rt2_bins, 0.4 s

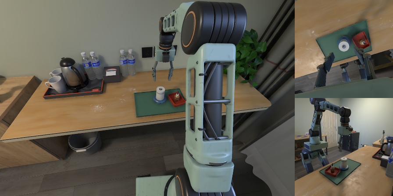R 598 4 202, 0 0 -100, 0 -100 0, 78. Camera 0 130 648, 69 -4 -72, -6 -100 0

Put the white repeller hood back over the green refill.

1 128 128 128 128 128 128 110
